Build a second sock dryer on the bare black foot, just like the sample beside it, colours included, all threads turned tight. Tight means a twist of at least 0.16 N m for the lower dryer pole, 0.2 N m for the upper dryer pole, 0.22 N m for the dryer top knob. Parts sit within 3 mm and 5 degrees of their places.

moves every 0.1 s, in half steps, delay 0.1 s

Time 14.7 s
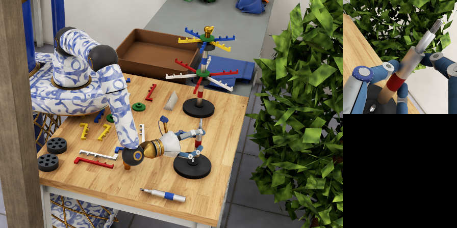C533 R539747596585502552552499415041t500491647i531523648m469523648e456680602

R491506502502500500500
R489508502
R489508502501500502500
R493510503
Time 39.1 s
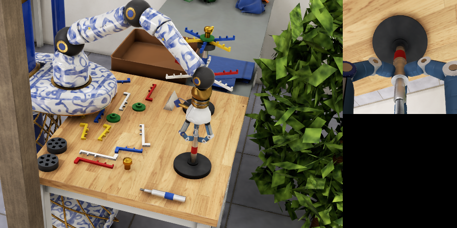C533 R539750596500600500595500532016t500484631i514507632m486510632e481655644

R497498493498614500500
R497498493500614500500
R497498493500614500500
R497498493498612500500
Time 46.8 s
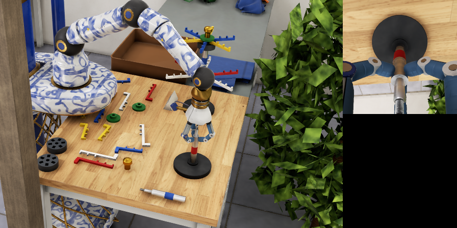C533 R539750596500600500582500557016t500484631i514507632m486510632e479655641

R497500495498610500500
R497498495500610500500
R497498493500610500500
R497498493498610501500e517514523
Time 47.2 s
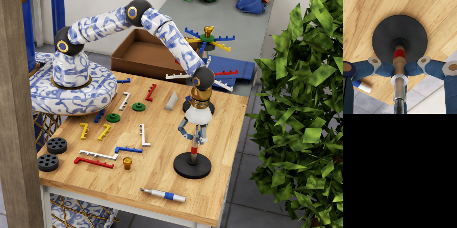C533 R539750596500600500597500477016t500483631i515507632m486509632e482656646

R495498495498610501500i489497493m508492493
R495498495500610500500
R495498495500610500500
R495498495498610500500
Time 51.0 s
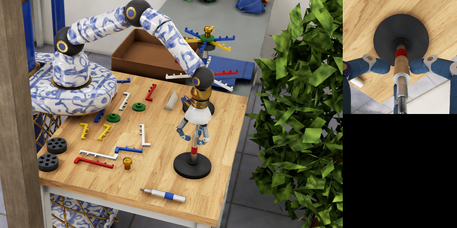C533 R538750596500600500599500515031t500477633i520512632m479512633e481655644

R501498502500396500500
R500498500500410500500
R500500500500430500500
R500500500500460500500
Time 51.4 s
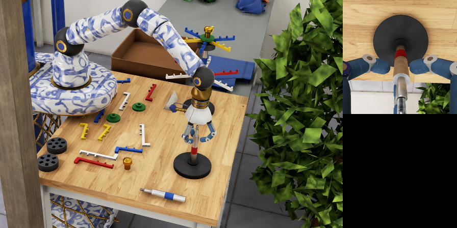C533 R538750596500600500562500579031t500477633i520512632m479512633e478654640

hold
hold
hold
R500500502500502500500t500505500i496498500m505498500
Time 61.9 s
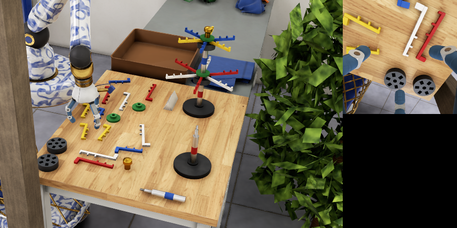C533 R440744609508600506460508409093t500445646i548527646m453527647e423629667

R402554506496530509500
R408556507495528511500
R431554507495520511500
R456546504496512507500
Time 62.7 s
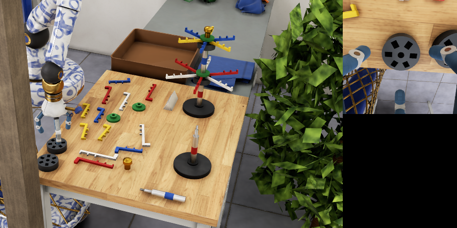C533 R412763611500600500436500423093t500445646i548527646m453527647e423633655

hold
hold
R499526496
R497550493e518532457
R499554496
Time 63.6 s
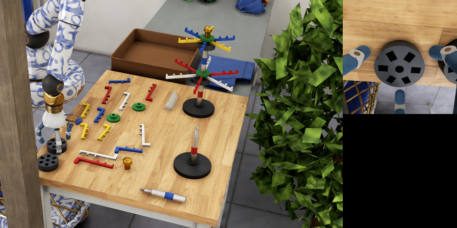C533 R412775610500600500436500423093t500445646i548527646m453527647e427640645

R500502500
hold
hold
Rt500512500i491496500m508495500
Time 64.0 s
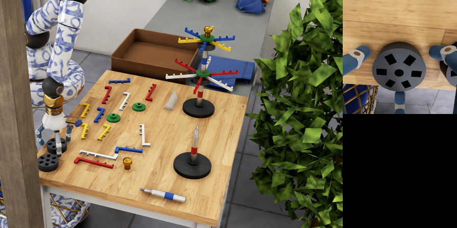C533 R412777610500600500436500423093t500445646i548527646m453527647e426641644

Rt500514500i491495500m509494500
Ri491495500m509495500
Rt500505500i492496500m508495500
Rt500502500i493496500m507496500
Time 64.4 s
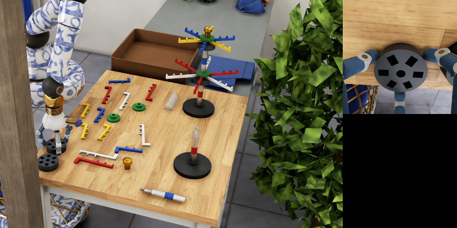C533 R412777610500600500436500423072t500458647i539523646m461522647e426641644

Rt500502500i493496500m507496500
Rt500503500i493496500m508496500
Rt500504500
Rt500506499
Rt500507499i493497499
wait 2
R500490500
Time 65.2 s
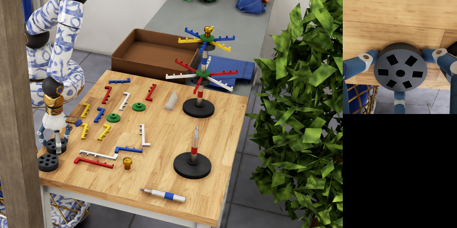C533 R412777610500600500436500423069t500458647i538521647m463521648e426641644

R500478500
R500462500
R500444500
R502418500
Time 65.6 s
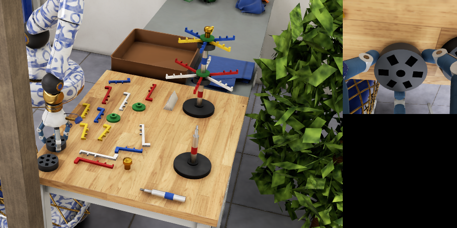C533 R412772610500600500436500423069t500459647i538522647m462521648e426638648

R502406499
R500438500
R500480500
R500498498
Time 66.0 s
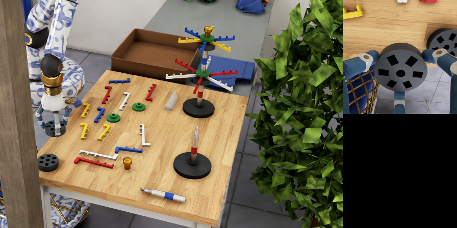C533 R412755610500600500436500423069t500459647i538522647m462521648e421629661

hold
hold
B506500500
B515500500
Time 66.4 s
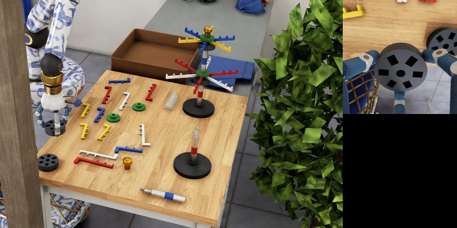C533 R412755610500600500436500423069t500459647i538522647m462521648e421629661

B524500500
B532500500
B537500500
B538500501
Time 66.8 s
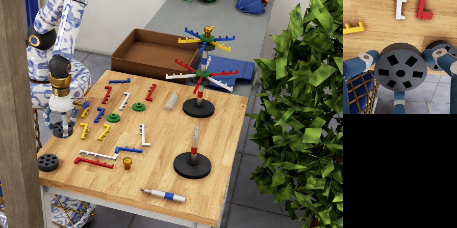C533 R421755608500600500436500423069t500459647i538522647m462521648e431629658

B537500501
B533500500
B526500500
B516500500
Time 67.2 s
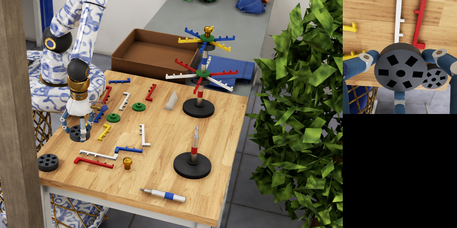C533 R437755603500600500436500423069t500459647i538522647m462521648e446629654

B507500500
hold
hold
hold
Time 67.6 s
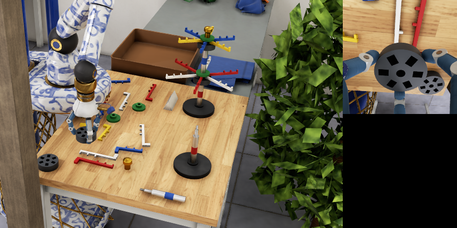C533 R441755602500600500436500423069t500459647i538522647m462521648e450629653

hold
R528482496500492498500
R555466492500484498500
R578458489499478496500
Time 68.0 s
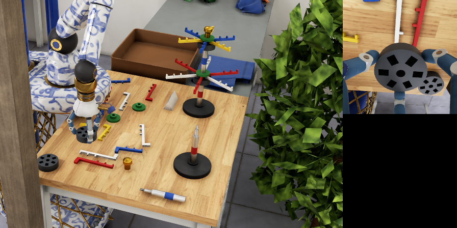C533 R444754602500600500438501421069t500459647i537522647m462521648e450629654

R592456484499472496500
R598456484501470496500
R600458486502472499500
R600458486502472499500
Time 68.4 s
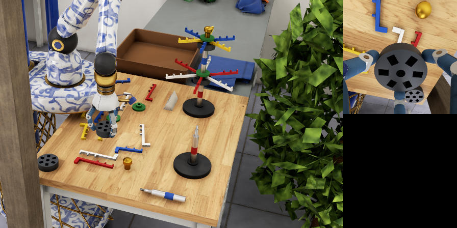C533 R463744599502600501455501411069t500459647i537522647m462521648e452629660

R598460484500474498500
R600460484500474498500
R602462487500474498500e536526496
R602464485500474500500
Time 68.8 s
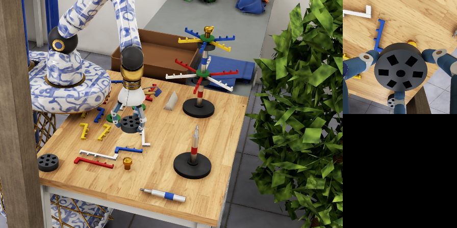C533 R485735597502600502474503403069t500459647i537522647m462521648e457632661

R600466484500476500500
R600468484500478500500
R600470484498480500500
R600476486496480499500
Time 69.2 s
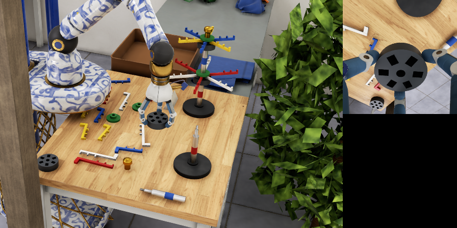C533 R507727594500600503493503400069t500459647i537522647m462521648e466640658

R596482485496482499500
R577498487498486500500
R553512492498490500500
R528510496
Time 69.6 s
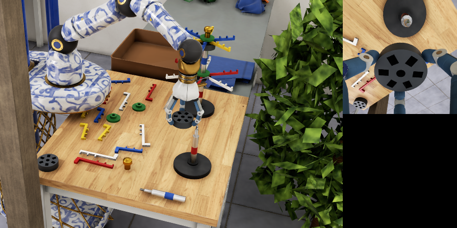C533 R526724591499600501506501400069t500459647i537522647m462521648e474651652

hold
hold
hold
hold
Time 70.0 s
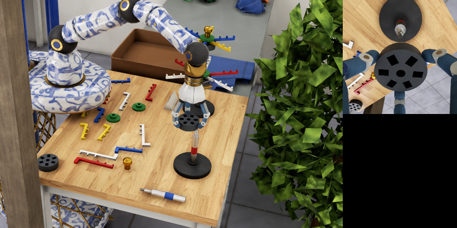C533 R530726591499600500508500400069t500459647i537522647m462521648e476654650

R522500513
R543502528498500500500
R544504531
R531504524498500500500
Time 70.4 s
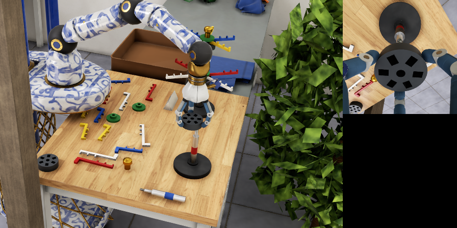C533 R534726594499600499508500400069t500459647i537522647m462521648e477656651

R514506509
R503510503
R500512500
R500512500
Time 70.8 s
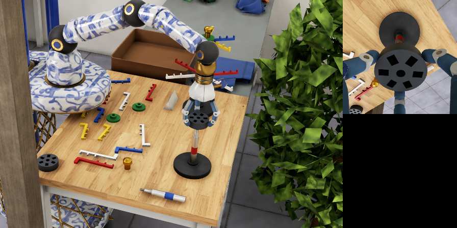C533 R539728597499600499508499400069t500459647i537522647m462521648e479658652

R500518500
R500524500
R500524500
R498518501
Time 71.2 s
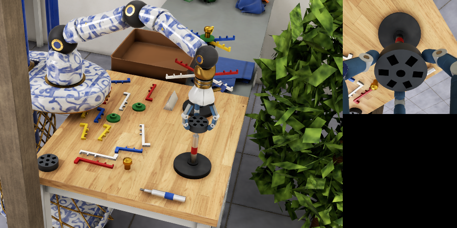C533 R539732597499600499508499400069t500459647i537522647m462521648e480660652

R498518501
R500522500e509512506
R500522498
R500520500
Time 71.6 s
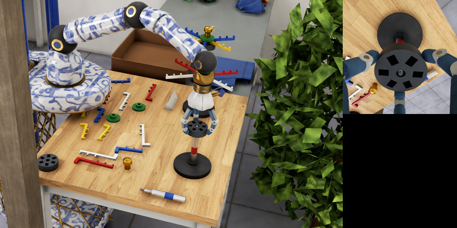C533 R539737597499600499508499400069t500459647i537522647m462521648e481661653

R500516500
R500510500
R500504500
hold
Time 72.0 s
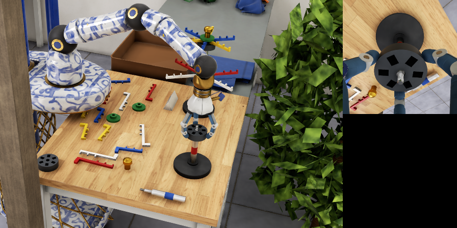C533 R539740597499600499508499400069t500459647i537522647m462521648e481663653

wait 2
Rt500484500i510506500m490506500
hold
Rt500484500i510506500m490506500
Rt500490499i508505499m492505499
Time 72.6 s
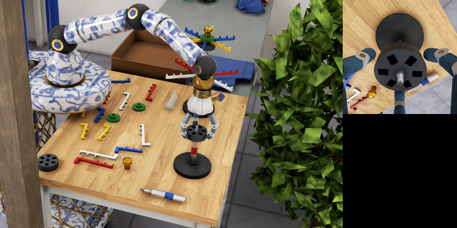C533 R539740597499600499508499400084t500448647i543525648m457524648e481663653

Rt500498499i503502499m497502499
Rt500502500
Ri500499500
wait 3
R500488500t500502500i498499500m502499500
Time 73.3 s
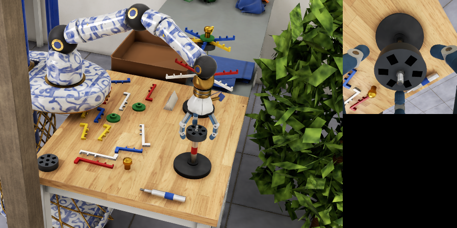C533 R539740597499600499508499400097t500443647i549528647m451528647e481663653

R500470500t500507500i493496500m507497500
R498446500t500511500i490495500m510495500
R498426500i490494499m510495499
R500406498t500509497i490494494m510494494
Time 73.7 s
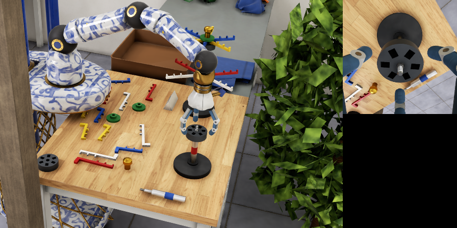C533 R539734597499600499508499400085t500449647i544525647m456526647e480660653

R502400499t500510492i490494489m510494489
R500434500t500511488i489494487m511494487
Rt500512489i490495491m509494491
Rt500510493i491495495m509495495
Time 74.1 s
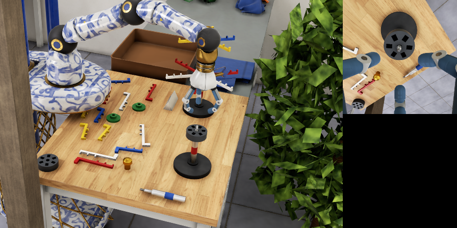C533 R539716597499600498508498400055t500463640i530517637m470518637e477656651

Ri497498499m503498499
R500500500i497498500m504498500
Rt500503499i498499500m502499500
Rt500494503i497498499m504498499
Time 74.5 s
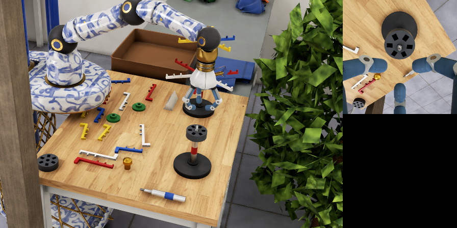C533 R539715597499600499508499400038t500473633i524513633m476514633e477657651

Rt500501499i492496496m508495496
Rt500502500i499500500m500500499 B498500500
Rt500505498i501501501m498501501 B488500500
Rm496502502 B474500500
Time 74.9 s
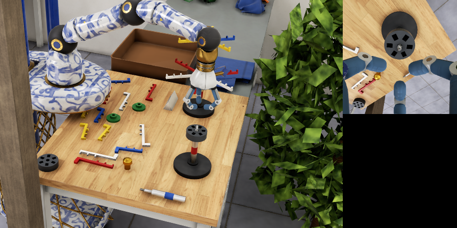C533 R538716597499600499508499400030t500472633i518511631m482510631e477657651

B460500500
B450499499
B444499499
B443499500
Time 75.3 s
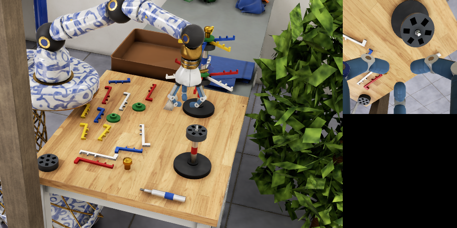C533 R523716601499600499508499400033t500475632i521512633m479512633e462657654

B447500500
B454500500
B465500500
B479500500
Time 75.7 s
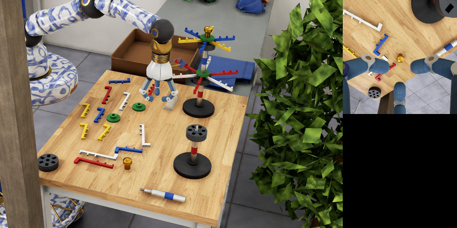C533 R500715606499600499508499400033t500475632i521513633m478512633e439657660

hold
hold
hold
hold
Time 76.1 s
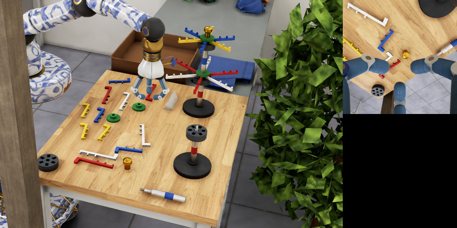C533 R496716608499600499508499400033t500475632i521513633m478512633e434657662

hold
hold
R486506525504510499500
R471514553509522498500
